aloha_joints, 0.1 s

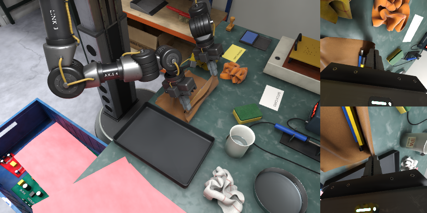R joints 9 24 -49 109 -9 -80 -28, 430 -154 78, 45 -1 -89, 89 0 45, 2. L joints 18 18 -66 103 5 -84 -28, 430 70 77, 45 0 -89, 89 -1 45, 2. Torso joints 865. Base. Camera 637 -634 741, -35 51 -79, 83 56 0
[0.321, 0.308, -1.156, 1.798, 0.095, -1.462, -0.497, 0.02, 0.157, 0.428, -0.855, 1.906, -0.152, -1.393, -0.487, 0.02, 0.865, 0.000, 0.000, 0.000]

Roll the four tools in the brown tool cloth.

[0.442, 0.370, -1.419, 1.816, 0.201, -1.426, -0.347, 0.03, 0.320, 0.552, -1.247, 1.926, 0.151, -1.334, -0.420, 0.03, 0.866, 0.000, 0.000, 0.000]
